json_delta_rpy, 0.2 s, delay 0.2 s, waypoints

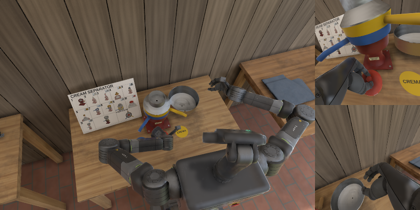R 520 -232 1079, 41 50 -76, 77 -64 0, 21, tips 15 29 124, 24 65 125, 6 65 125, -10 40 66, -22 39 59. L 387 92 843, 15 -27 -95, -87 -49 0, 6, tips 15 -31 124, 16 -59 126, 7 -45 64, -10 -41 57, -21 -41 52. Base. Camera -133 263 2040, 52 -14 -84, -23 -97 1

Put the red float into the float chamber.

{"right": {"position": {"x": 0.0, "y": 0.7, "z": -0.5}, "rotation": {"roll": -0.1, "pitch": 0.0, "yaw": 0.3}, "grip": 0.21, "thumb": {"thumb_x": -0.8, "thumb_y": -0.1, "thumb_z": 0.0}, "index": {"index_x": 0.0, "index_y": 0.1, "index_z": 0.0}, "middle": {"middle_x": 0.0, "middle_y": -0.7, "middle_z": 0.0}, "ring": {"ring_x": 0.0, "ring_y": 0.2, "ring_z": -0.1}, "little": {"little_x": 0.2, "little_y": 0.0, "little_z": 0.0}}, "left": {"position": {"x": -2.4, "y": -1.9, "z": 98.6}, "rotation": {"roll": -0.2, "pitch": 0.0, "yaw": -10.3}, "grip": 0.00, "thumb": {"thumb_x": 2.0, "thumb_y": -13.1, "thumb_z": -4.0}, "index": {"index_x": 2.0, "index_y": 12.4, "index_z": -4.4}, "middle": {"middle_x": 0.0, "middle_y": -0.2, "middle_z": -0.1}, "ring": {"ring_x": -1.0, "ring_y": -1.0, "ring_z": -1.0}, "little": {"little_x": -0.1, "little_y": -1.3, "little_z": -0.8}}, "base": {"forward": -0.1, "left": 0.7, "turn_left": 0.0}}
